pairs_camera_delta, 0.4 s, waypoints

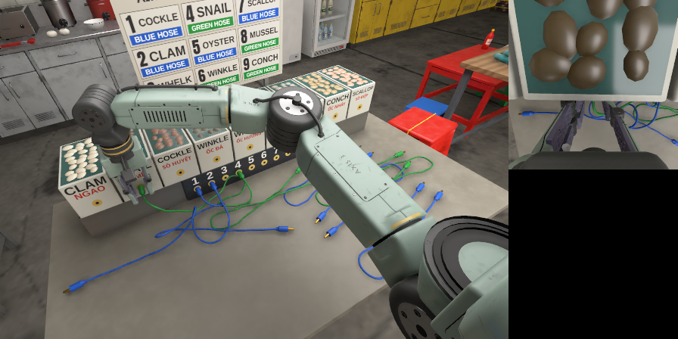R -287 53 684, 1 68 73, 88 -36 32, 29. Base. Camera 608, -6 -74 -67

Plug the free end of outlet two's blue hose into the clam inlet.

position x=-1 y=+5 z=-36 rotation rx=-0.4 ry=-4.8 rz=-4.3 | base forward=+0 left=+0 turn_left=+0.0
